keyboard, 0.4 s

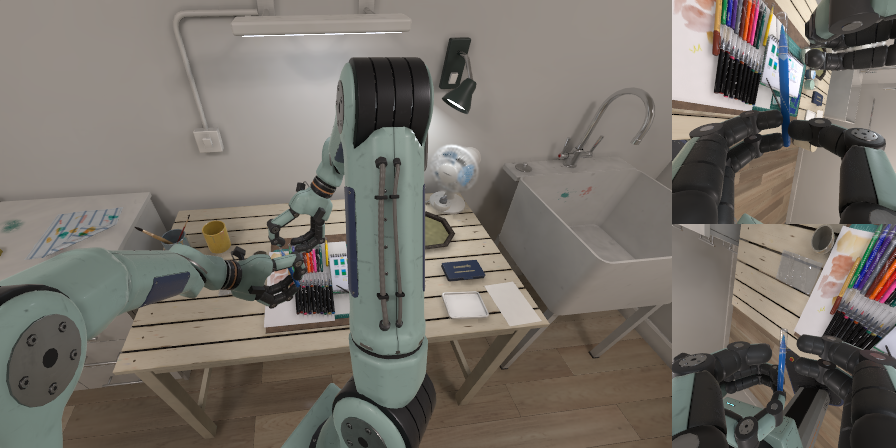R -128 591 560, -51 82 -26, 73 57 37, 27, tips 0 -26 158, 15 24 160, -15 24 160. L -97 619 469, 64 64 42, 57 -76 30, 4, tips 0 16 159, 15 -10 160, -15 -11 159. Camera 838, 0 67 74, 100 0 0

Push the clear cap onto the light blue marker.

R> a7 f11 s2 e1 x1 L> x4
